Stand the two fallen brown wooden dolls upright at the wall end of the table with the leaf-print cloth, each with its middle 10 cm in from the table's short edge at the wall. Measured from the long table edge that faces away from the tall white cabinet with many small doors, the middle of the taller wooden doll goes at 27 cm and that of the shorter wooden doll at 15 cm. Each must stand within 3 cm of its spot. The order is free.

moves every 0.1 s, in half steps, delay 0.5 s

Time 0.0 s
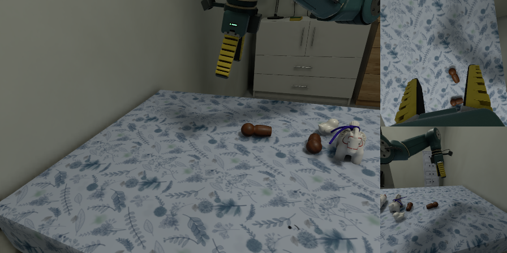C529 R521543399485598515538492592092e598513409

hold
E509499
E533495
E566491
E598486
E622483
E634481
E630482
E612484
E581489
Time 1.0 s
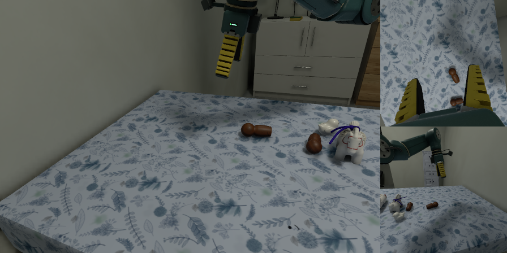C529 R521543399485598515538492592092e598513409

hold
hold
hold
hold
hold
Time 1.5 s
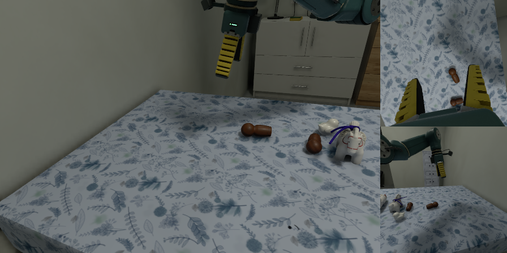C529 R521543399485598515538492592092e598513409

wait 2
B502500500
B508500500
B519500500
B531500500
B542499500
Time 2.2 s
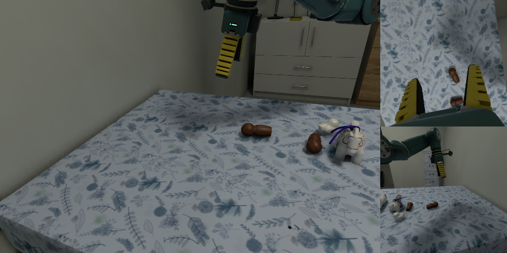C529 R521543399485598515538492592092e598513409

B550499501
B557500501
B562499500
B564499500
B565500500
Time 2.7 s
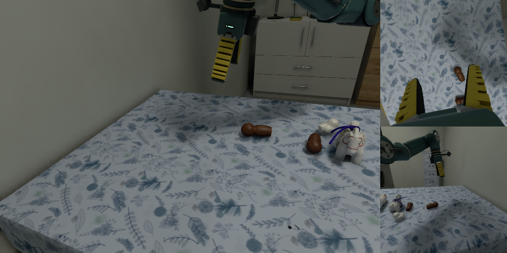C529 R518543390485598515538492592092e595513402

B564499501
B561499501
B556499500
B549499500
B540500500
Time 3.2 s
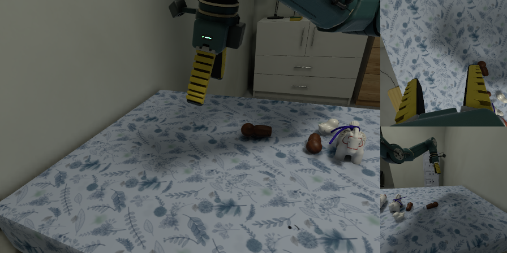C529 R506543363484598515538492592092e582513373

B530500500
B519499500
B508500500
hold
hold
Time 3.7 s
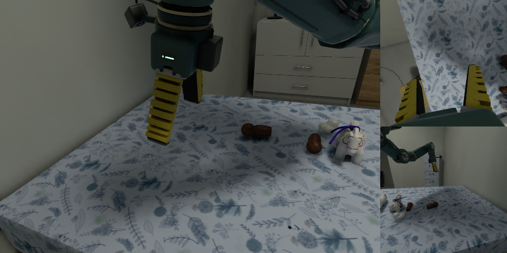C529 R493543333484598515538492592092e570513343

hold
hold
hold
hold
R515506511500504500500
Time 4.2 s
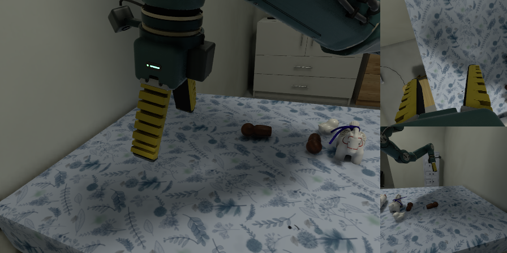C529 R490543325485598515538492592092e566513335

R533514522500510498497
R554522536499516496500
R567526545501522496493
R577530553503530495500
R581532556503536495492
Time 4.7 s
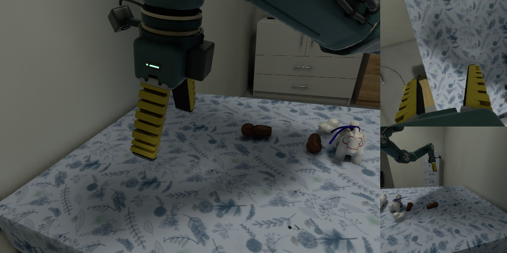C529 R490543325484598515538492592092e566513335

R583534556503540493500
R583534556505544493491
R581534556507548492500
R581534556509552494491
R583534556511554494500
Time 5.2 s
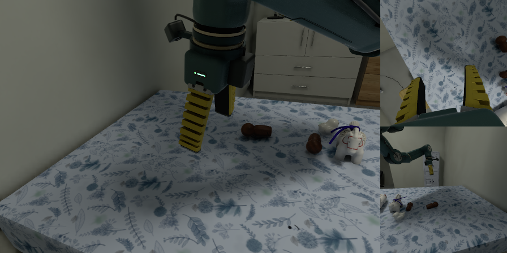C529 R507550336491598518556490582081e580514342

R583534556513558495494e551520501
R581532556517560494500
R579532555522562495500
R574532552524562497500
R571530548524560499500
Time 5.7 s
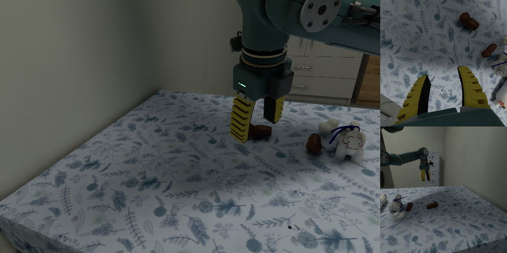C529 R530559352505597524586483549061e598517348

R565528546527558501500
R558528543529556500500
R549526537529552500500
R539522531529544500500
R527516521523532501500
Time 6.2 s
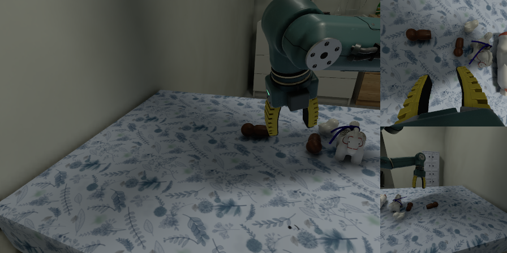C529 R552568366525592532597477491057e611520346

R517512513515522501500
R508506507
R500502502502502500500
hold
hold
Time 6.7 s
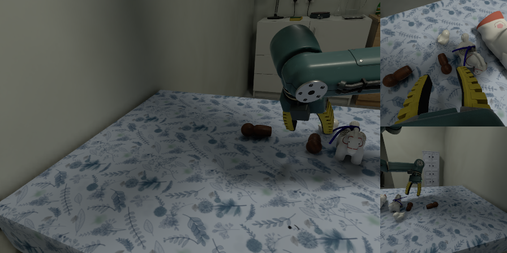C529 R566574375540584537583485446057e615521337

R508512511500500500496
R517528521500502502494
R523538524
R524542526
R524542526502500500500
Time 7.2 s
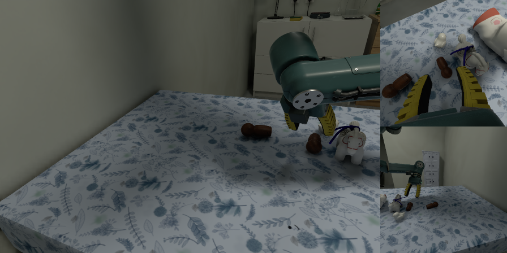C529 R568576377543581539577489437057e614521336

R523540522502500500466
R517532515
R512522510
R506510507
R502508502
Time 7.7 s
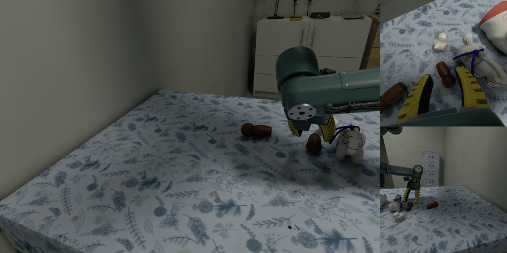C529 R573585383543582538576490436052e613523328

hold
Re505526493
Re503528493
hold
R500500502
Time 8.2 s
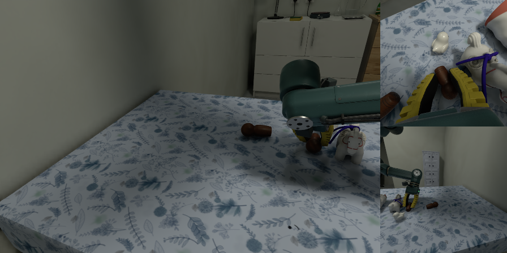C529 R576590386543581539576490436027e610524322

hold
hold
hold
R500500500
hold
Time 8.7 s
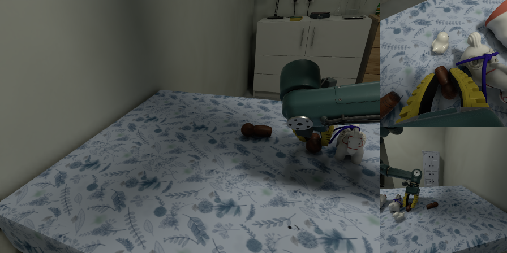C529 R576590386543581539576490436027e610525322

hold
hold
R500500500
hold
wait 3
R500500500500500500514
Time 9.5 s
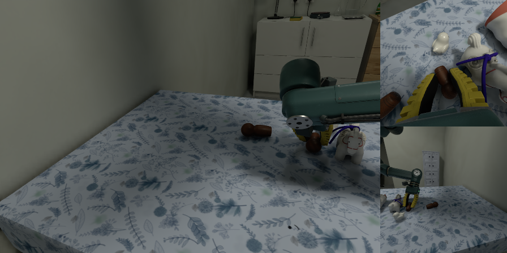C529 R576589386543581539576490436027e610525322

hold
hold
hold
R500500500500500500480
hold
hold
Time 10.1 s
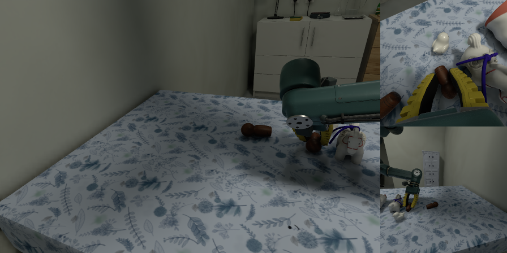C529 R576589386543581539576490436027e610525322

hold
hold
hold
hold
hold
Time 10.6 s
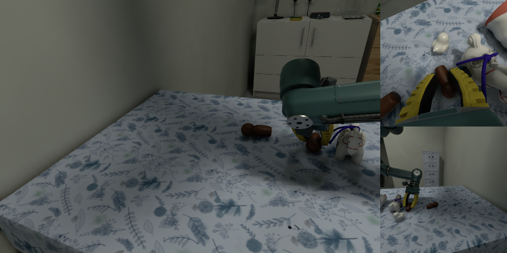C529 R576589386543581539576490436027e610525322

R500502500500500500519
hold
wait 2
R502504502
R507516503
R509520502
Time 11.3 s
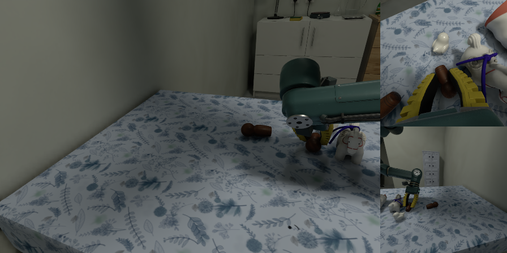C529 R576589386543582538576490436027e610525322

R506512501
hold
hold
R502500498
R500496498498500498475
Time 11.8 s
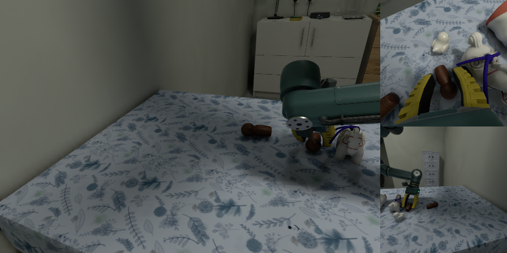C529 R577591386543582539576490436042e609525322

R498496500
Re500510502
R498498500
hold
hold
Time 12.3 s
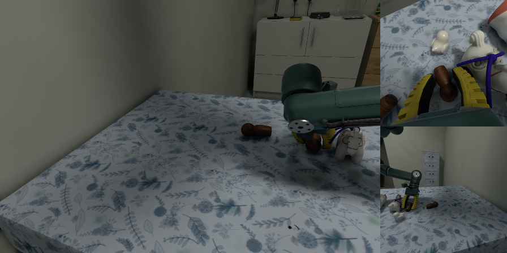C529 R577592386543582539576491436042e610525321

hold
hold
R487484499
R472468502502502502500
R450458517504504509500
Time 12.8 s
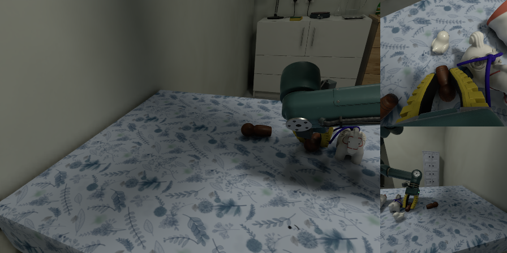C529 R577591386543582538576490436027e609526321

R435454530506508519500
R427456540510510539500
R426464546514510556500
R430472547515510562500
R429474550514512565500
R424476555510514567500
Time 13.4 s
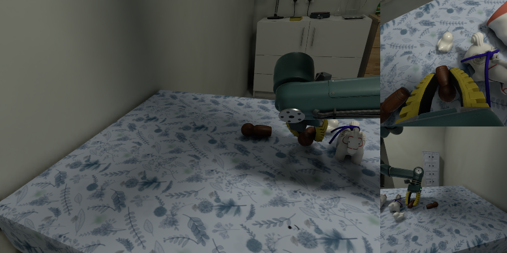C529 R571585388541582539576493435029e607527324

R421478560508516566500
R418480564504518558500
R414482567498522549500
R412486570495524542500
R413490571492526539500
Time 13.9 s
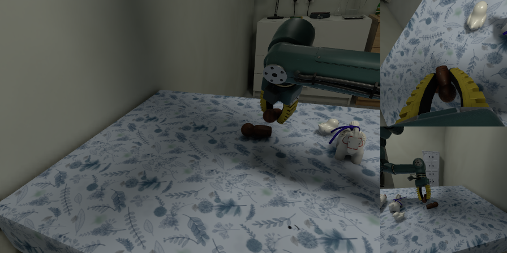C529 R551576400503589546561535429029e601528320

R417496571490526539500
R414498569487524537500
R416502569485524536500
R417506571485526536500
R417510571485526536500
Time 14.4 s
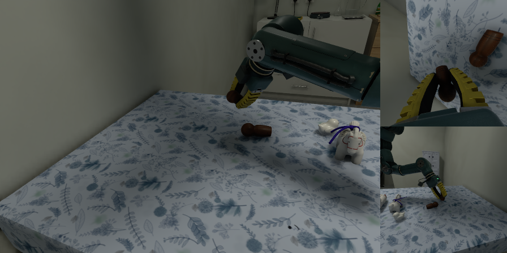C529 R528571418470580551522558422027e586534326

R416514569483526534500
R416518569481526535500
R418522568481524535500
R420528568479524535500
R424532565477526536500
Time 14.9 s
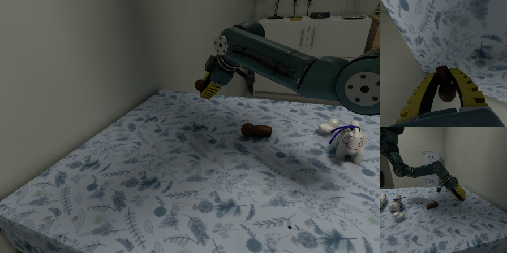C529 R508570436456574551487551415027e569536344

R432538557478526531500
R444542546479522527500
R463538530483516518500
R481532518488510511500
R493522506
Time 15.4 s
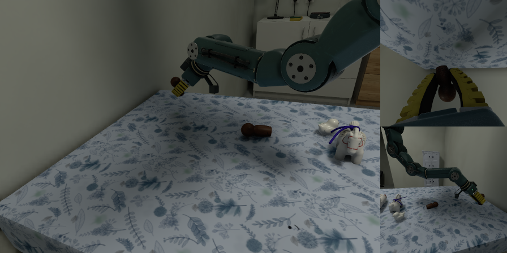C529 R483576457444566550451523416027e553532363

R500510500498502500500
R500502498
hold
R500502500
R500510500
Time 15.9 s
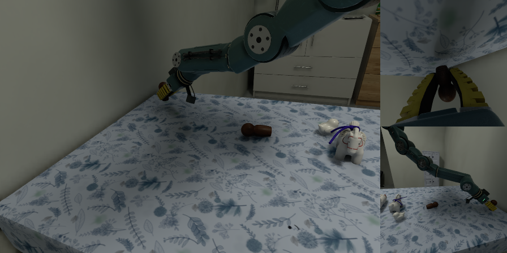C529 R470585468439562550435497424027e540522378

R502518500
R500516500
R500512500500500500532
hold
hold
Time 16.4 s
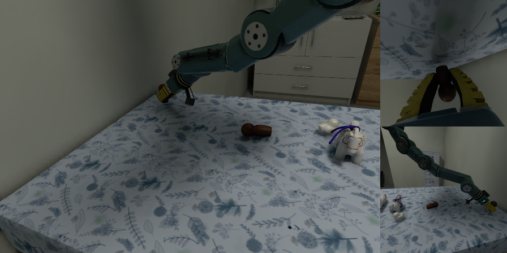C529 R470586468439562550434496425027e539521379

hold
hold
hold
hold
hold
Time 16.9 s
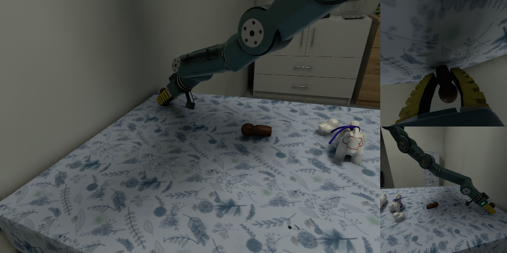C529 R469590468439562550434496425034e537520380

hold
hold
R512488489
R528474478
R549466459503498493500
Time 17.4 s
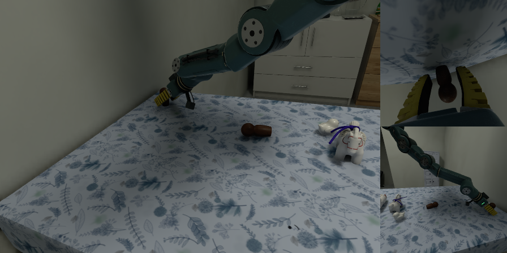C529 R470590468439562550434496425057e537520380

R559456449505496485500
R566462435504494472500
R574474425502492461500
R575482421499492457500
R575486421497490456500
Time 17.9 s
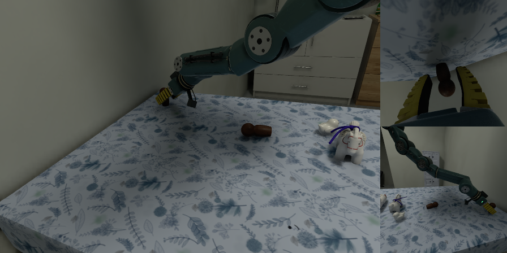C529 R472587466439562550434496425057e542525375

R577490418492488453500
R577492418487488450503
R573494421478488445500
R572494424471490441500e488494502
R567496429467492440500e474492514
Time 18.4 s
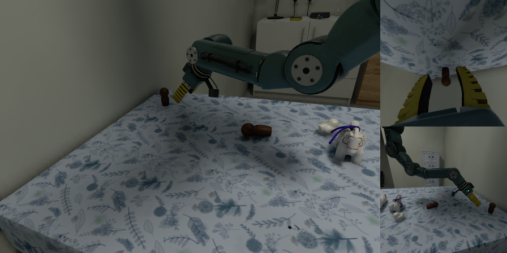C529 R491578448455575548440515421057e557533357

R561498432465492440500e467490519
R555496441464492444500
R549498449465492448500
R543500454468494454500
R536500460471496459500
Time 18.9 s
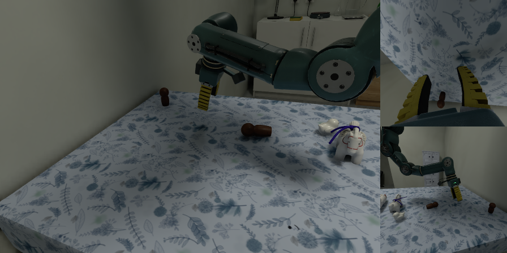C529 R511576426492594532460527412060e561533350

R535500464472496465500
R531502471478496474500
R526506478484496483500
R516506487490496492500
hold
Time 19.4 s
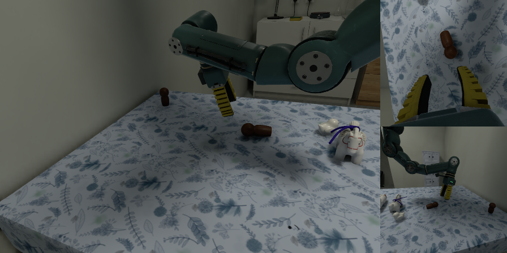C529 R525575411537593504477513404060e554529354

hold
R500500500
R502502500
R510512498
R518526496500500498500
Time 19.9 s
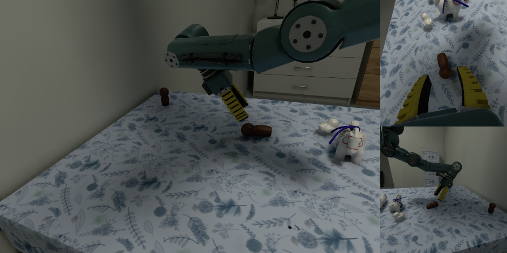C529 R533576404556582490482500402060e550518356

R529542494
R534552495
R534548495
R527540494
R518528496
R514518497500500500460
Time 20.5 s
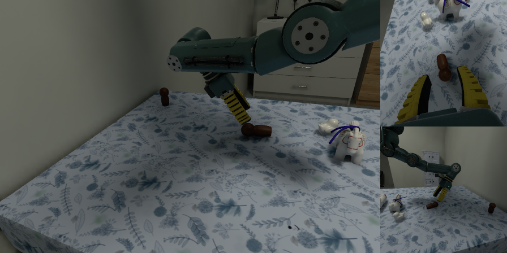C529 R535579403556582490482500402060e551519355

R506510501500500500460
R502506500500500500461
R500502500
hold
Re495470503
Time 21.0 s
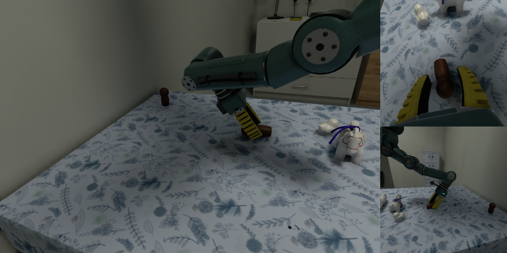C529 R542590402557582490482500402060e555522353

Re495470503
hold
R500500500
R493488504505502503500
R479472508508504509500
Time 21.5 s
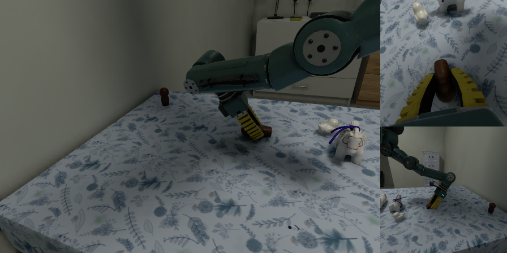C529 R543592402557582490482500402030e556523353

R455464518514506519500
R432464529521508530500
R418468538525510540500
R407474542526510548500
R401478545527510550500
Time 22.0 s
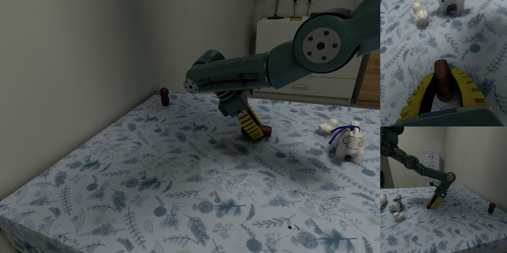C529 R543592402557582490482500402030e556522353

R399482546527510550500
R399486546527510551500
R399490546525508550500
R399492546523508550500
R398492548521510549500
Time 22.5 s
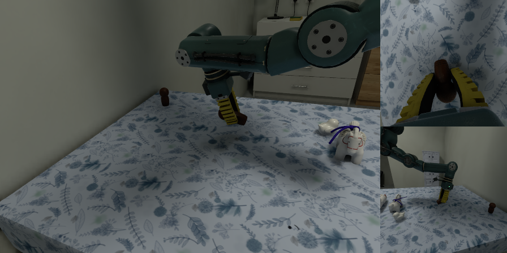C529 R524582410529596505472513405030e556519352

R400494548518510547500
R399496546518508545500
R399500546515508544500
R401506545515510542500
R411512541515508540500
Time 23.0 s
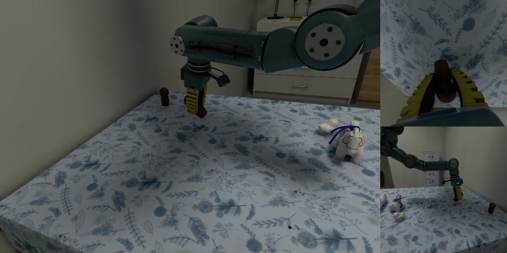C529 R497579423486595526456518412030e555521352

R425518534512506538500
R452524522508504529500
R472526512506504517500
R489520504
R498508500500500502500
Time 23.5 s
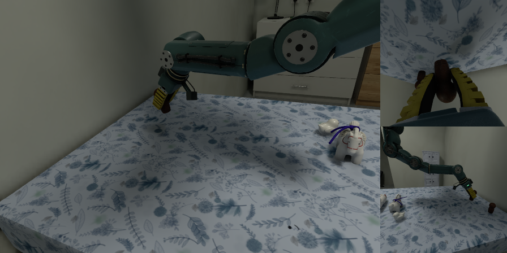C529 R472578435456580541443511418030e547523358

R500502500
hold
hold
R500508500
R500516500
